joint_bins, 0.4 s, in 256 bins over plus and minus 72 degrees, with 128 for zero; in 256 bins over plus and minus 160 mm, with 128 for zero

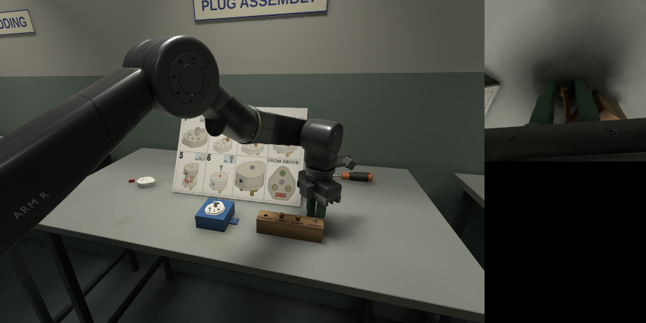R joints 24 74 32 0 74 22, 705 -354 18, -1 0 -100, -71 -70 1, 23. Torso joints 500. Base. Camera 130 -383 417, 86 34 -39, 36 -93 -3

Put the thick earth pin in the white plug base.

128 129 128 128 127 128 53 128 128 128 128
